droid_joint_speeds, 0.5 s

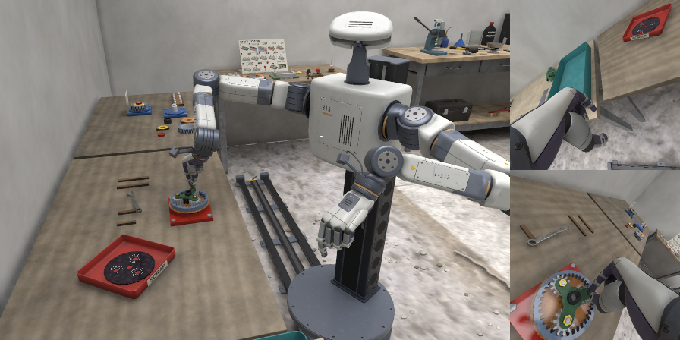R joints 102 50 -114 109 -103 107 -24, 481 -335 86, 1 0 -100, -16 -99 0, 0, tips 15 40 122, 17 53 124, 6 44 64, -10 42 57, -22 41 52. L joints 63 72 -55 126 64 -75 43, 494 277 163, 0 0 -100, -99 17 0, 32, tips 15 -14 124, 15 -79 126, 6 -43 74, -9 -40 66, -21 -39 60. Torso joints 614. Base. Camera 1109 682 705, -60 -67 -44, -74 67 -1

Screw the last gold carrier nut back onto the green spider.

[-0.03, -0.11, -0.04, -0.74, 1.10, -0.02, 1.41, 1.00, 0.000, 0.000, 0.000, 0.000, 0.000, 0.000, 0.000, 0.002, -0.003, -0.002, 0.002, -0.001, 0.000, 0.000, 0.000, 0.00, 0.00, 0.00, 0.00, 0.01, 0.00, 0.00, 0.67, 0.000, 0.000, 0.000, 0.000, 0.000, 0.000, 0.000, 0.000, 0.000, 0.000, 0.000, 0.000, 0.000, 0.000, 0.000, -0.002, 0.000, 0.000, 0.000]
